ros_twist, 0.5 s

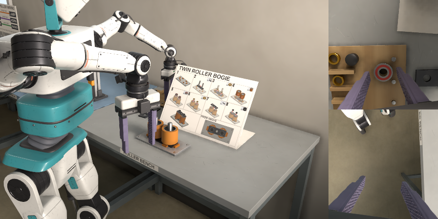R 421 -128 1003, 0 0 -100, 61 79 0, 83. L 271 672 844, 0 0 -100, -13 -99 0, 61. Base. Camera 779 -967 1519, -29 87 -40, 95 32 1

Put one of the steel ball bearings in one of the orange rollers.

right_twist: {linear: {x: 0.000, y: 0.000, z: 0.000}, angular: {x: 0.00, y: 0.00, z: 0.00}}
right_gripper: {position: 0.083}
left_twist: {linear: {x: -0.001, y: 0.000, z: -0.024}, angular: {x: 0.00, y: 0.00, z: 0.00}}
left_gripper: {position: 0.036}
cmd_vel: {linear: {x: 0.000, y: 0.000}, angular: {z: 0.000}}
